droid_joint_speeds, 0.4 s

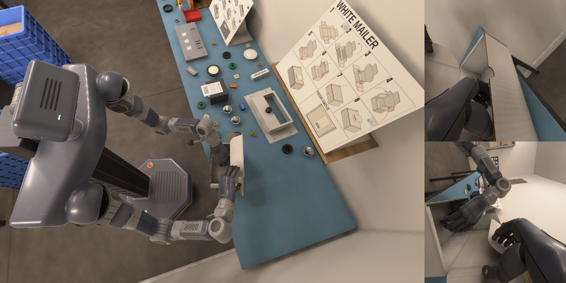R joints 28 39 -23 88 84 -87 -102, 544 -97 983, 60 49 -63, -36 87 33, 53, tips 15 13 125, 22 80 125, 4 82 125, -13 80 121, -28 83 109. L joints 4 23 -21 96 28 -82 -57, 500 39 821, 31 11 -95, -27 96 2, 31, tips 15 -24 124, 21 -70 125, 4 -70 125, -12 -71 122, -27 -73 109. Torso joints 534. Base. Camera 459 -272 1824, -1 38 -93, 100 -3 -2

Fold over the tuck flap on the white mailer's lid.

[0.01, -0.08, 0.14, -0.05, 0.30, -0.02, 0.03, 0.55, 0.000, 0.020, -0.003, 0.000, 0.000, 0.000, 0.002, -0.021, 0.000, 0.000, -0.020, 0.000, 0.000, -0.015, 0.000, 0.00, 0.00, 0.00, 0.00, 0.00, 0.00, 0.00, 0.67, 0.000, 0.000, 0.000, 0.000, 0.000, 0.000, 0.000, 0.000, 0.000, 0.000, 0.000, 0.000, 0.000, 0.000, 0.000, 0.000, 0.000, 0.000, 0.000]
